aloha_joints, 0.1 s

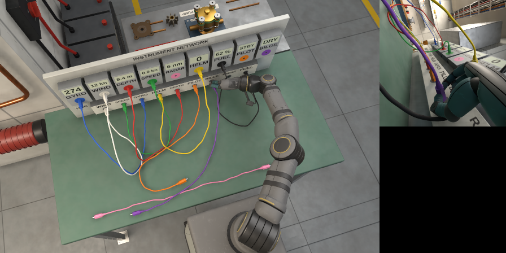R joints 47 84 52 47 32 72 -138, 632 -56 72, 55 55 -63, -4 77 64, 4, tips 15 26 91, 16 47 92, 6 38 53. Torso joints 579. Base. Camera 68 196 1181, 35 -10 -93, -29 -96 -1
[0.822, 1.465, 0.903, 0.826, 0.565, 1.265, -2.407, 0.05, 0.015, 0.026, 0.091, 0.016, 0.047, 0.092, 0.006, 0.038, 0.053, 0.579, 0.000, 0.000, 0.000]

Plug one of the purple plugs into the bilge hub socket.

[0.815, 1.470, 0.903, 0.812, 0.565, 1.268, -2.404, 0.00, 0.016, 0.037, 0.086, 0.018, 0.037, 0.086, 0.006, 0.038, 0.053, 0.579, 0.000, 0.000, 0.000]
